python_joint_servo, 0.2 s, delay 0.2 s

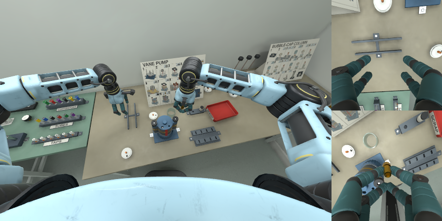R joints 77 33 -82 107 -101 93 -4, 435 -84 990, 1 0 -100, -25 -97 0, 6, tips 18 -10 129, 19 12 130, -19 5 130, -19 -4 130. L joints 92 53 -108 102 -92 74 -123, 472 237 941, 0 0 -100, -99 -12 0, 59, tips 18 38 131, 19 -37 131, -19 -38 131, -19 38 131. Torso joints 761. Base. Head 0 57. Camera 124 0 1447, 54 0 -84, 0 -100 0
right.servo_j([1.345, 0.584, -1.435, 1.859, -1.763, 1.631, -0.064])
right.gripper.move(0.006)
right.move_thumb(0.018, -0.010, 0.129)
right.move_index(0.019, 0.012, 0.130)
right.move_middle(-0.019, 0.005, 0.130)
right.move_ring(-0.019, -0.004, 0.130)
left.servo_j([1.610, 0.925, -1.884, 1.785, -1.614, 1.289, -2.154])
left.gripper.move(0.059)
left.move_thumb(0.018, 0.038, 0.131)
left.move_index(0.019, -0.037, 0.131)
left.move_middle(-0.019, -0.038, 0.131)
left.move_ring(-0.019, 0.038, 0.131)
torso.move(0.761)
base.move(0.000, 0.000, 0.000)
head.move(-0.001, 0.995)

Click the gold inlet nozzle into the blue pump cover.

right.servo_j([1.357, 0.369, -1.475, 1.974, -1.760, 1.666, -0.095])
right.gripper.move(0.000)
right.move_thumb(0.018, 0.020, 0.109)
right.move_index(0.019, -0.032, 0.092)
right.move_middle(-0.019, -0.036, 0.091)
right.move_ring(-0.019, 0.038, 0.089)
left.gripper.move(0.060)
left.move_index(0.019, -0.038, 0.131)
head.move(-0.003, 0.996)
